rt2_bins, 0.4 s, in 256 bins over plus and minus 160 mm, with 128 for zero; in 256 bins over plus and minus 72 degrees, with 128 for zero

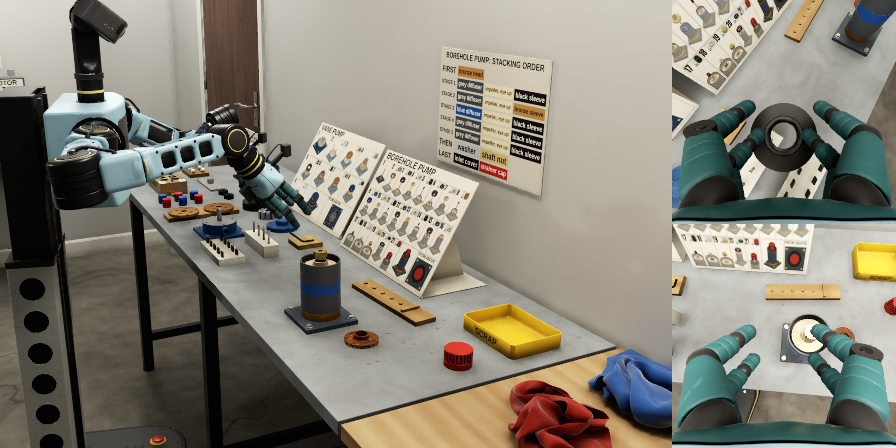R 476 -330 240, 60 22 -77, 34 -94 0, 57, tips 19 -36 131, 19 36 131, -19 36 131, -19 -36 131. L 466 31 194, 46 -44 -77, -69 -72 0, 59, tips 19 38 131, 19 -37 131, -19 -30 132, -19 29 133. Base. Camera 248 -1877 708, 20 93 -30, 98 -20 0

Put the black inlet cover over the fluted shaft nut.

0 128 128 128 128 128 128 125 128 128 128 128 128 128 128 128 128 128 128 128 123 63 139 127 128 110 119 128 128 128 128 128 128 128 128 128 128 128 128 128 128 128
